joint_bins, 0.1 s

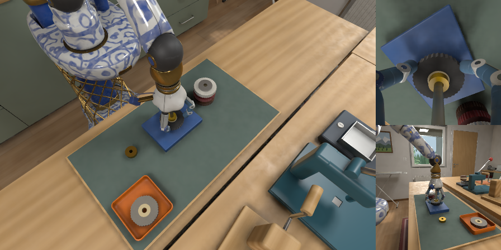R joints -5 32 -4 104 3 44 -122, 523 10 862, 1 0 -100, -52 86 0, 68, tips 0 -41 146, 36 21 146, -38 21 146. Torso joints 490. Base. Camera 786 -190 1411, -33 35 -88, 69 72 2

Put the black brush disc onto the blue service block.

128 128 128 128 128 128 128 96 128 128 128 128 128 128 128 128 128 128 128 128 128
